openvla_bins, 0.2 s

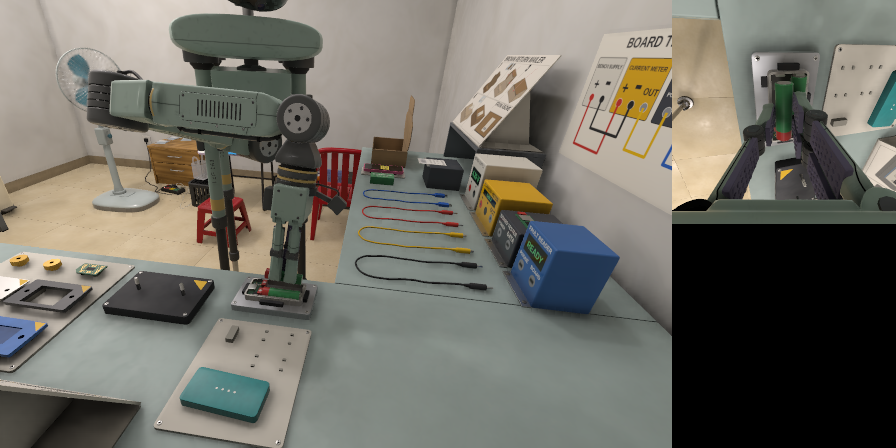R -87 77 554, -16 96 25, -8 24 -97, 17. Base. Camera 1241, 5 -88 -47

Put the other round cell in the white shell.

128 131 130 128 128 128 20 128 128 128
